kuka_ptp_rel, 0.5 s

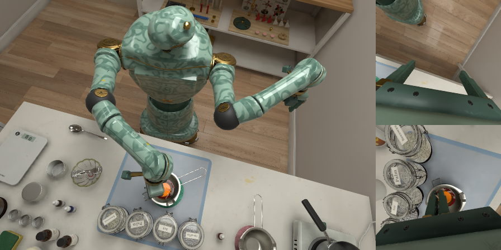R joints 127 -6 -102 50 -119 112 85, 672 0 140, 17 -16 -97, -92 -37 -10, 5. L joints 125 -5 58 120 5 141 1, 318 474 240, 0 0 -100, 0 100 0, 110. Torso joints 123. Base. Camera 781 82 913, -45 4 -89, -8 99 9

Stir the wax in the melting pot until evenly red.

R: PTP_REL {A1 -1.34, A2 5.05, A3 1.25, A4 0.93, A5 -2.88, A6 0.32, A7 -3.97}
R: GRIP(0.0)
L: PTP_REL {A1 -0.35, A2 0.19, A3 0.21, A4 -0.04, A5 0.33, A6 0.04, A7 -0.01}
SET_torso({t1 1.1})
